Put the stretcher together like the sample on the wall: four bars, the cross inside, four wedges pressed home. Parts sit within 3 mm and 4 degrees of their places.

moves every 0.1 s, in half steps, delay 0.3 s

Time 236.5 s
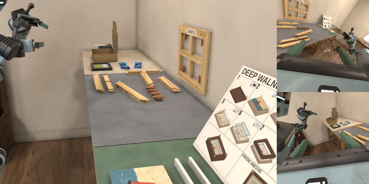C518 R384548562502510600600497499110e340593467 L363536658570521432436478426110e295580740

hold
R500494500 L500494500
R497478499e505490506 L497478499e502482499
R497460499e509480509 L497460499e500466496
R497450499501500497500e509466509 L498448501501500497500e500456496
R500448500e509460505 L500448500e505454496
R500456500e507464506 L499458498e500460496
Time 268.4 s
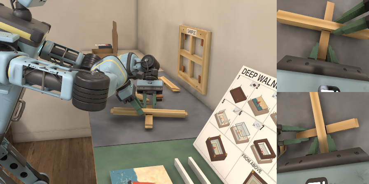C518 R505611521555583505496508400027e468562442 L513613538497577437400500504027e443579599

R501500493500502500500
R500502491499502498500
R500504496496502500500
R499506498491502500500
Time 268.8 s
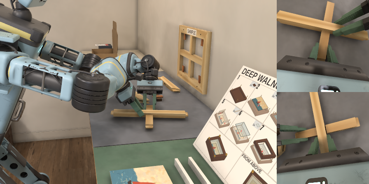C518 R506611521556583505496509400027e468562441 L514613538498577437400500504027e443579599

R500508500490500498500
R501510502488500499500
R501508502489502501500e509494520
R501506502493500499500
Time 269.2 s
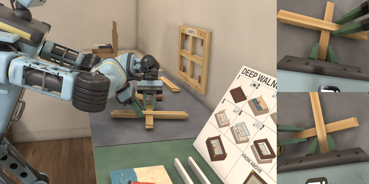C518 R506612520557582501496504400027e468563443 L513613538498577437400500504027e443579599

R500502500496500500500
hold
hold
R500500500502500499504 L500500500500500500505
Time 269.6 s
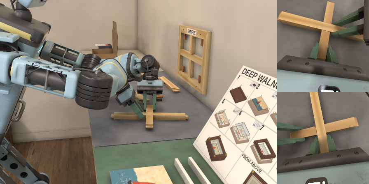C518 R506614521556582495495498400027e470562447 L514613538498577437400500504027e443580599

hold
R500500500500500500510 L500500500500500500510
R500500500500500500509 L500500500500500500509
R501500502500500500505 L500500500500500500505
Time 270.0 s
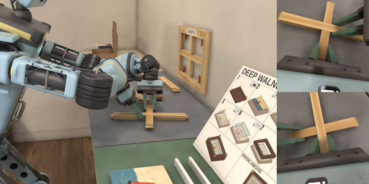C518 R506614521557582496495498400027e470562446 L514613538498577437400500504027e443580599

R498496501 L499496503
R494492501 L501492506
R487478501 L501480513
R483466501 L499468518
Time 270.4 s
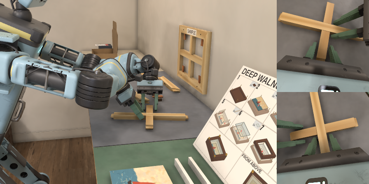C518 R505613521556582496495498400042e470562446 L514613539498577437400500504042e443580600

R480454500 L500456520e502488510
R483450501 L501452522e504484509
R486456502 L500458515e506484508
R489470501 L501472511
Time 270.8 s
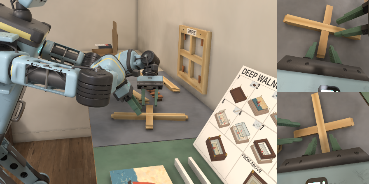C518 R502607521557582496495498400042e470559446 L514606542498577437400500504042e443578602

R496484500 L500482504
hold
L500500500
hold
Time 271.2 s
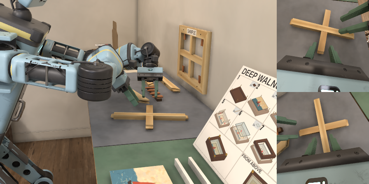C518 R500600521557582496495498400042e471556446 L514599545498577437400500504042e444575604

hold
B502504500
B505511500
B509519499
R501500506 B511525499
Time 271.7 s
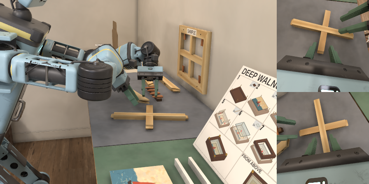C518 R500600521556582496495498400042e471556447 L514599545498577437400500504042e444575604

B512527500
B511524500
B508518500
B504509500
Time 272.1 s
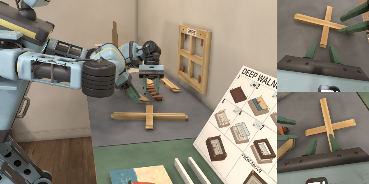C518 R502600532556582496495498400042e473556457 L516599556498577437400500504042e447575615

hold
hold
hold
hold
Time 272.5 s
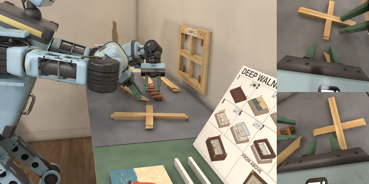C518 R504600538556582495495498400042e474556463 L518599562498577437400500504042e448575620

hold
hold
hold
R499498507500494500500 L493496510
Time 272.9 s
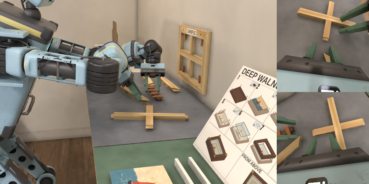C518 R504600537556582496495498400042e474556463 L517599561498577437400500504042e448575620

R499496516500486500503 L487494526500498500503
R496494530500474500500 L480488547502496499500
R496490544500464500505 L471480562503494501505
R494488553502454499500 L462476577503494501500
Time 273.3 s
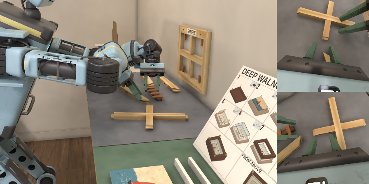C518 R503599539557582498500498400042e474555463 L516599563498577437400500504043e447577623

R494488558502450499500 L459474587503494501500
R493486561501448497500 L458474590503494501500
R491486561501446497504e503488507 L458474590503494501505
R490486560502446499500e503488507 L456474591503494501500e461500577
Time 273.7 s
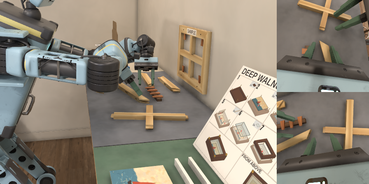C518 R502597550554582517532499405047e474555464 L508594579501579438400500499048e441581638

R490486560502448499500e503492512 L452476588503494501500e455492580
R488486560502448499500 L448482583503494501500e447484586
R488490560500446500503 L441492578501494502500e438492581
R489494558500446500500 L431500571501494502500
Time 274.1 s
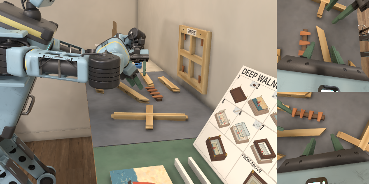C518 R500594563544582538567499425051e475552466 L498588599504580440400501493053e432581655

R487498559502446499500 L423508566503494501500
R486502557502448499500 L419514563503496501500
R486504555502448499500 L419514563501496502500
R487504554500446500500 L419514563501494502500
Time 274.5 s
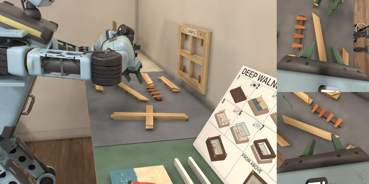C518 R498593576525582552591499458054e477552471 L483587615507581442401501488053e417582671

R487504554500446500500 L419514563503494501500
R486504555502446499500 L419514563503496501500
R485504553502448499500 L420516561501496502500
R486508551502450499500 L424518555501494502500
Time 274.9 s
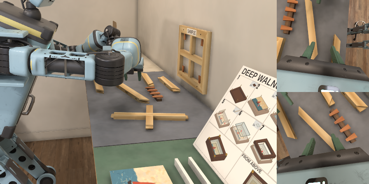C518 R495593589502581558600500497054e478555482 L465591629510582444401500484053e395581683

R486516551500456500500 L431522547
R486526546500466500500 L450530525503498501500
R486534542502478499500 L471538504e455474507
R488538532502490499500 L488540488500498500500e481504498
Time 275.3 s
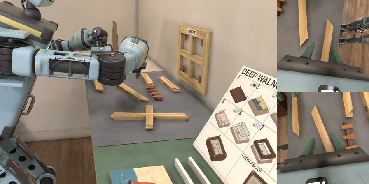C518 R491596602478581555593501537054e477559497 L447595642511583445402500480053e371571691

R489534525499496498500 L498536481e498520495
R492524517 L502526486e505518496
R495512509 L503514492
R501502502
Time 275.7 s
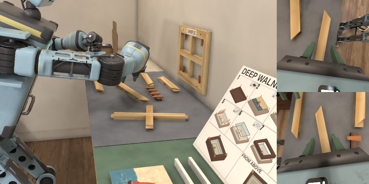C518 R488603608474581553590500544054e475562507 L445603639512583446402500479053e365570692

hold
R500500500
L500500500
hold
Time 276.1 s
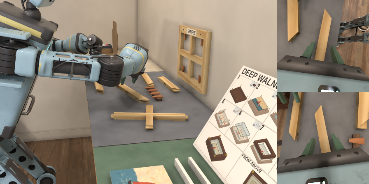C518 R488605609474581553590500544054e475563508 L445605638512583446402500479053e366571691

hold
R500508500 L500506496
R498516501 L502512490
R495526504499500503500 L504520485
R493532510 L505528482
R491532515 L504528480
R492528517 L503524483
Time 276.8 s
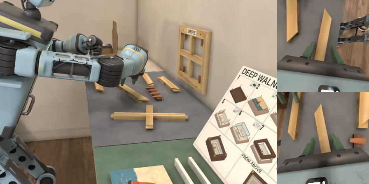C518 R487607609474581553590500544054e474565508 L445606637512583446402500479053e367573691

R494520511 L503518488
R497514508 L501512493
hold
hold
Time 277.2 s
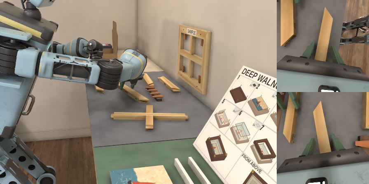C518 R486613612473581553590501544054e472568512 L446612633512583446402500479053e368578689

R500500500500500500485 L500500500500500500486
hold
hold
hold
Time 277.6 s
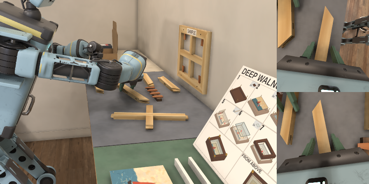C518 R485615613473581553590501544054e472568512 L446613632512583446402500479052e368578689

R499500498500500500484 L500500500500500500484
hold
R500500500
hold
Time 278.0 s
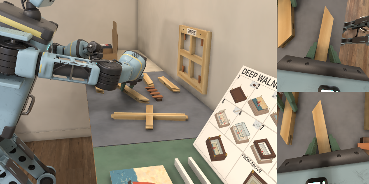C518 R485615613473581553590501544036e472568512 L446613632512583446402500479035e368578689

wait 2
R500490500 L500492500
R500480500 L502480499
R502468495500504500500 L505464498500498500500
R505460482500508500500 L508450494500494500500
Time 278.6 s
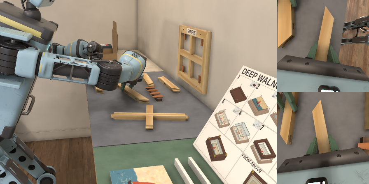C518 R485614613473581553590501544035e472568512 L446613632512583446402500479035e368578689

R511458462500516500500 L521434484500482500500
R519466441500528500500 L534426473500472500500
R527476419500538500500 L548422465500462500500
R531484404500544500500e511478385 L556420459500456500500
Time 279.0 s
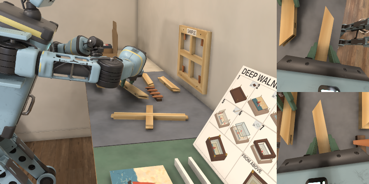C518 R487606609477581554593501538035e475564506 L449602631515583447404500473035e372577690

R533488395501548502500e501476383 L560420457500452500500
R532488393501550502500 L559422455500452500500
R533488395500550500500 L562438452500454500500
R533492395498548501500 L564460447500458500500
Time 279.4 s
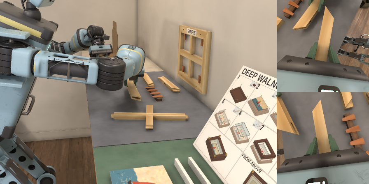C518 R493602589496581559600500506035e477560481 L460585622531583454417500444035e389578686

R534490392499548503500 L565486440500464500500
R534490392501550502500 L566510432500470500500
R534492392500550500500 L569528429499474498500
R533498390500550500500e463486424 L570536426499476498500
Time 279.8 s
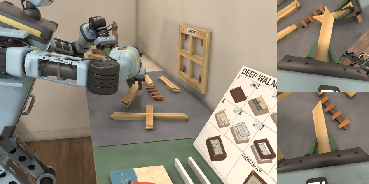C518 R501600565518580557595501469035e473557459 L474576611544583466439500421035e412577677

R533502390498550501500e462490432 L570538426500476500500
R533506390498550501500e459500440 L570538426500476500500
R531508391500550500500e456502443 L570538426499476498500
R531510389500550500500e458498447 L570540426499478498500
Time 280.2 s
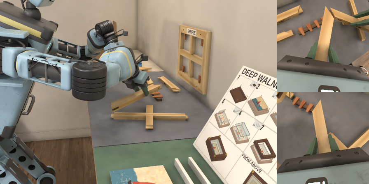C518 R508599541538580546576501435035e465555442 L490583595549583475455500411035e428580662

R530512387500548500500e459498453 L568542427500478500500
R532510387500548500500e458498457 L568540427500476500500
R530508387500550500500e461498463 L570538426500476500500
R529512390500550500500e466500469 L568542427498476501500
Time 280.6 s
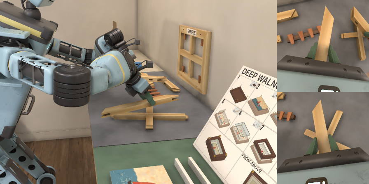C518 R515601516553580528547501412035e455555430 L505591579553583485472500404035e438582644

R526516398500546500500e475498479 L562544434498478501500
R521520411498538501500 L553544443499482498500e519482432
R516528438498528501500 L538546458499488498500e512482455
R508534461500518500500 L525546478500492500500e505490473
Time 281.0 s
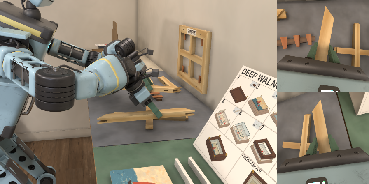C518 R521604492560580508511501401035e447555423 L520600563555583494490500401035e445580623

R503534483500508500500 L511544491e500500491
R500528496 L502532499498500501500e499502503
R499516503 L499520503e498502505
R501508502 L499510503
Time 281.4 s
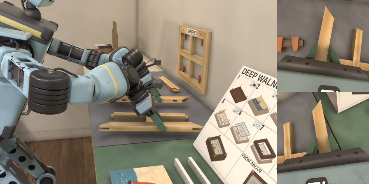C518 R524610482560580498496500400035e445556422 L526609556556583499497501400035e447577616

L498506501
hold
hold
hold
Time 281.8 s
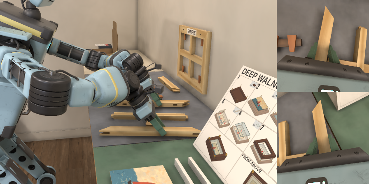C518 R524613482560580498497500400035e446557422 L526612557556583498496500400035e447578617

hold
R499500503 L500500500
R497500503 L499502498
R496502506 L499506498
R497504508 L498508496
R495504509499502503500 L499506494
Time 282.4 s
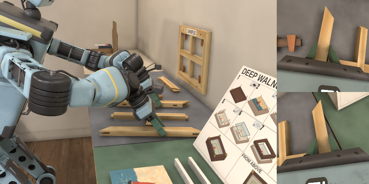C518 R524613483560580498497500400035e446557422 L526612557556583498496500400035e447578616

R495504509 L498502492
R498502510 L499502489
R498502510 L499504489
R501500511 L499502489
